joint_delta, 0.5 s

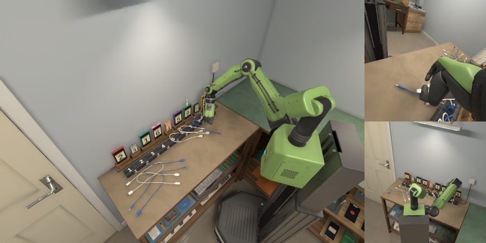R joints -48 138 91 57 66, 440 -318 104, -15 -5 -99, 1 100 -5, 6, tips 18 32 107, 18 62 108, 6 44 75, -10 40 66. Torso joints 658. Base. Camera 322 598 1041, 24 -66 -72, -95 -32 -3

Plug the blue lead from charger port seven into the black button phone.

R508499499510504501t500500500i500500500m500500500r500500500 T451 B500500500
